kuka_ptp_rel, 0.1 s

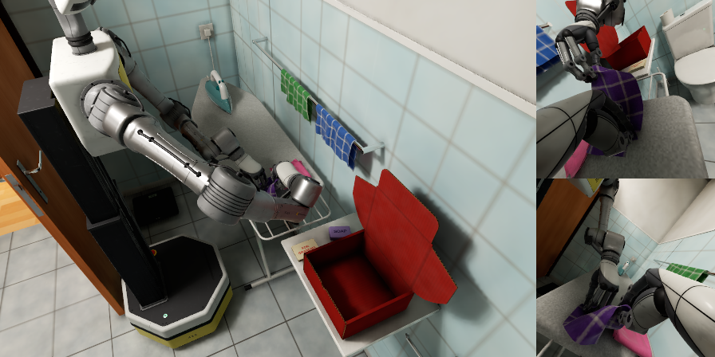R joints 48 73 -92 88 -5 52 49, 510 -279 133, 1 47 -88, 1 88 47, 0, tips 18 44 133, 25 58 135, 6 60 134, -11 55 132. L joints 26 7 -70 98 7 -59 29, 449 -184 33, 6 -9 -99, -56 82 -11, 0, tips 18 -48 130, 24 -63 134, 7 -65 133, -11 -64 132. Torso joints 897. Base. Camera 183 -1079 999, 24 67 -70, 92 -39 -6

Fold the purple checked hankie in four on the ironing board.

L: PTP_REL {A1 0.07, A2 -0.08, A3 0.02, A4 -0.11, A5 0.04, A6 0.00, A7 -0.01}
L: GRIP(7.9)
L: SET_thumb({thumb_x -0.1, thumb_y 3.1, thumb_z 0.4})
L: SET_index({index_x -0.1, index_y -1.1, index_z 0.0})
L: SET_middle({middle_x 0.0, middle_y -0.4, middle_z 1.4})
L: SET_ring({ring_x 0.0, ring_y -0.5, ring_z -1.0})
